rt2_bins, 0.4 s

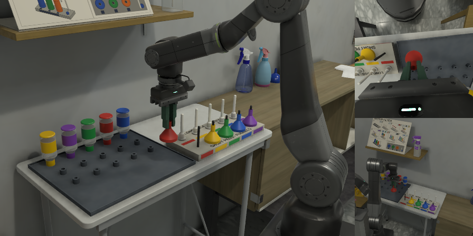R 523 -16 147, 0 1 -100, 19 98 0, 15. Base. Camera -124 902 641, 51 -76 -39, -82 -57 2

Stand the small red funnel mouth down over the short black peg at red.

0 111 62 145 128 128 128 225 128 128 128
